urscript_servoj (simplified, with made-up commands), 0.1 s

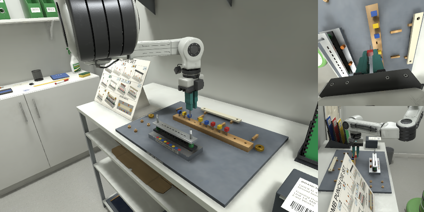R joints -75 78 96 105 -76 -88 59, 729 144 118, 0 0 -100, 100 -1 0, 15. Torso joints 485. Base. Camera 169 -333 443, 58 71 -40, 75 -66 -7
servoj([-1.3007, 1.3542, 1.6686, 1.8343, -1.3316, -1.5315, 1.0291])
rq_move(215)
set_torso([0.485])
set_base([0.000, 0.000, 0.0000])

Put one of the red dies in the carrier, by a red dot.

servoj([-1.4176, 1.3769, 1.6625, 1.9790, -1.3573, -1.5654, 1.0066])
rq_move(254)
set_base([0.000, 0.000, -0.0001])
